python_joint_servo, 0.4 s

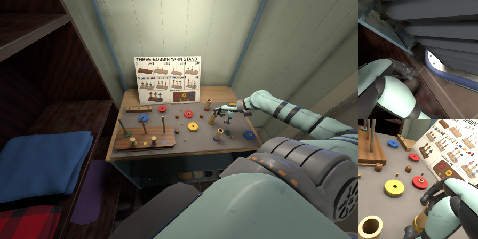R joints -36 69 22 105 124 -57 -9, 286 -477 930, -5 37 -93, 99 17 1, 28, tips 13 11 91, 13 67 91, 5 36 62. L joints -16 15 -32 43 -36 3 38, 39 246 467, -25 13 -96, -85 44 28, 81, tips 13 10 103, 18 -89 104, 3 -90 105. Torso joints 310. Base. Head -36 48. Camera 84 -48 1435, 50 -39 -77, -58 -81 3
right.servo_j([-0.632, 1.201, 0.391, 1.824, 2.164, -0.994, -0.158])
right.gripper.move(0.028)
right.move_thumb(0.013, 0.011, 0.091)
right.move_index(0.013, 0.067, 0.091)
right.move_middle(0.005, 0.036, 0.062)
left.servo_j([-0.282, 0.253, -0.558, 0.744, -0.635, 0.050, 0.669])
left.gripper.move(0.081)
left.move_thumb(0.013, 0.010, 0.103)
left.move_index(0.018, -0.089, 0.104)
left.move_middle(0.003, -0.090, 0.105)
torso.move(0.310)
base.move(0.000, 0.000, 0.000)
head.move(-0.621, 0.836)

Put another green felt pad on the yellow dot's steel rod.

right.servo_j([-0.564, 1.118, 0.385, 1.526, 2.342, -1.243, -0.441])
right.move_thumb(0.014, 0.011, 0.091)
